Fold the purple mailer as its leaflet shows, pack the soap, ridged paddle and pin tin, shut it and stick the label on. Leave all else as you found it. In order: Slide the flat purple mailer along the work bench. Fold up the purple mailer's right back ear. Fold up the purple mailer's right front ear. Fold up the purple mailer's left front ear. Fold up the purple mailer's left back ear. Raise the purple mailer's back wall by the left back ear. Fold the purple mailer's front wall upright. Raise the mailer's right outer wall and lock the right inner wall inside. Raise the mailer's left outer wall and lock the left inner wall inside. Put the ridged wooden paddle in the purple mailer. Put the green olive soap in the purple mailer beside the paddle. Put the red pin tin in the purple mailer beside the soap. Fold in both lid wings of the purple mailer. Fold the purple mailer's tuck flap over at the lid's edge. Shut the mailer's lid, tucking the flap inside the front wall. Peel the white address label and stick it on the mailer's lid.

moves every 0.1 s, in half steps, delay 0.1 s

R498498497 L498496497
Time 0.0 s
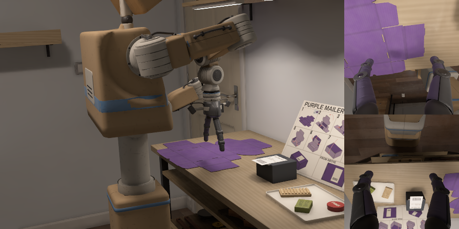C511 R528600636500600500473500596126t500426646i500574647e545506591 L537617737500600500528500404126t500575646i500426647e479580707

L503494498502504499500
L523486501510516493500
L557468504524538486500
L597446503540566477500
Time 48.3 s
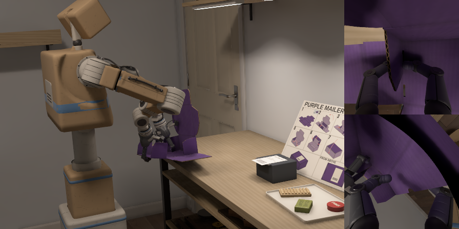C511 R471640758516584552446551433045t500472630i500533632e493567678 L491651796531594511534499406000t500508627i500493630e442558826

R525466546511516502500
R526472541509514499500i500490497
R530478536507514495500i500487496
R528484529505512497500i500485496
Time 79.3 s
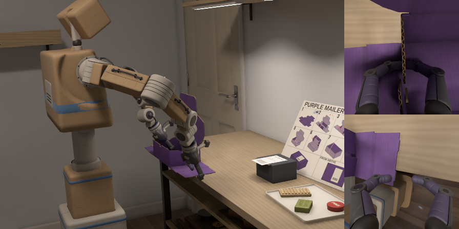C511 R512649689512587548541540418040t500472630i500528630e481551620 L493651795551584516532499405000t500510628i500495628e440560827

R495526479
hold
R498498501
hold
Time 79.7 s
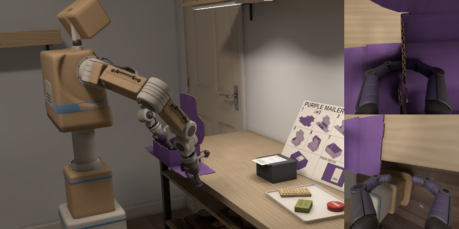C511 R511654684511587548541540418040t500472630i500528630e480552619 L493651795551584516532499405000t500510628i500495628e440560827

R498502501
R501524502500498500500
R502548503
R505566504500498500500e515540536
R504568509e518542543
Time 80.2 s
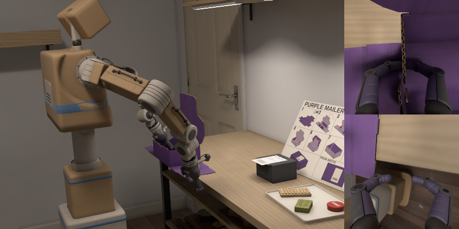C511 R512661685510587549542541419040t500472630i500528630e482558624 L493651795551584516532499405000t500510628i500495628e440560827

R496548529e512538538
R487520551e512522531
R484496557499500498500e512508524
R487476555
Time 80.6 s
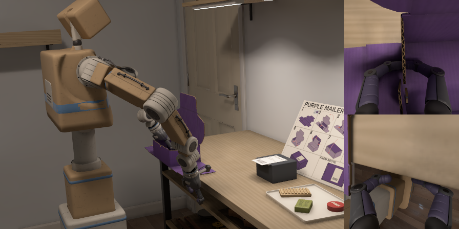C511 R511670692510587549542541419040t500472630i500528630e485563631 L493651795551584516532499405000t500510628i500495628e440560827

R492456535
R495440513
R498432508
R499432513
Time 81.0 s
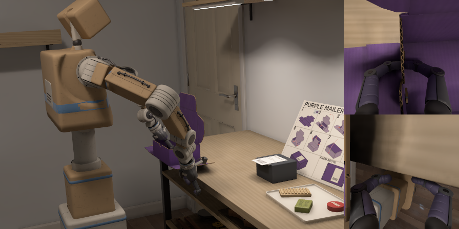C511 R510661697511587549542540419040t500472630i500528630e486557629 L493651795551584516532498405000t500510628i500495628e440559827

R499436520
R501436526
R504440534t500499499
R504446541
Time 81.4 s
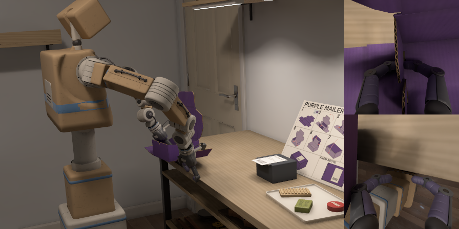C511 R510648701511587549543540419040t500472630i500528630e487551627 L493651795552584516532498405000t500510628i500495629e440559828

R507450549502500499500
R509454552
R509454552
R509456555502500499500t500499501
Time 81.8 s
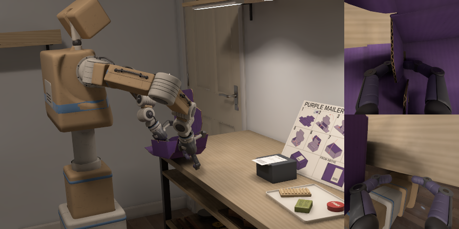C511 R512638711511586550543541419040t500472629i500528630e490548632 L493651796551585515532498405000t500510628i500495629e440559828

R504464558
R496472561503498498500t500499501
R494478565505498497500e521494544 L494524502
R494482565506498498500
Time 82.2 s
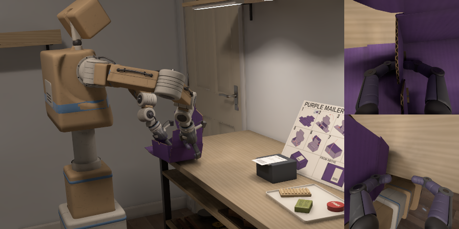C511 R512631723512585551544542421041t500471630i500528630e494547639 L493651796550585516532498405000t500510627i500495629e440559828

R494486565507498500500
R495492562510498498500
R496506561514496495500
R498518560515494494500
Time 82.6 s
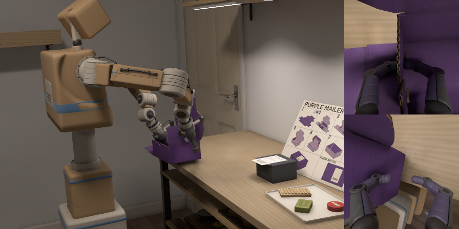C511 R512629736512581557546546424040t500472630i500528630e497549647 L493651796550585516532499405000t500510628i500495629e440559827

R498526550505500489500
R496530537491506484500
R494530523480512482500t500496503
R492528513474514484500
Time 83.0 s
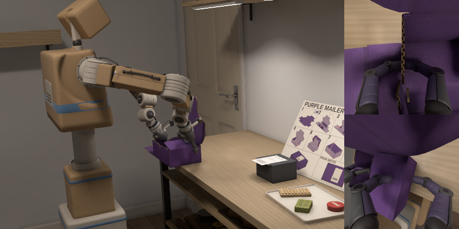C511 R512634745519579558549543425040t500472629i500528630e498554656 L493651796550585516532499405000t500510628i500495629e440559827

R490524507471516486500t500498502
R492524503471516486500
R495528503471516486500t500500501
R499530503470514489500t500501500
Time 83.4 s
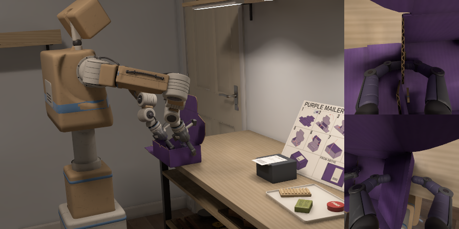C511 R511640746532586539544523413043t500469631i500528630e499555672 L493651796550585516532499405000t500510628i500495629e441559827

R501528502470514489500t500502500
R503526501473514489500t500503500
R501514502484510494500t500503500
R500504500493504497500
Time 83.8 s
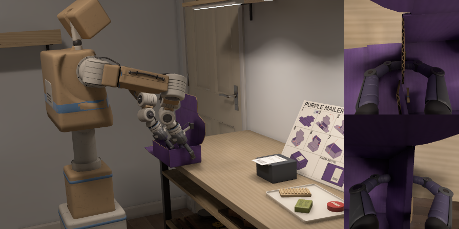C511 R512646746541589519536503407042t500470631i500528630e495557687 L493651796550585516532499405000t500510628i500495628e441559827

Rt500503499
hold
hold
hold
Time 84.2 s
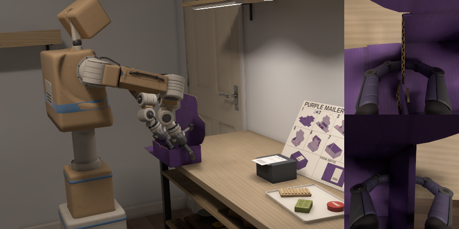C511 R512646746542589517535502406041t500471631i500528630e495557688 L493651796550585516532499405000t500510628i500495629e441559827

R501500497t500501499i500495500
R503502493
R503502491499500498500i500495500
R504502492t500501500i500495500
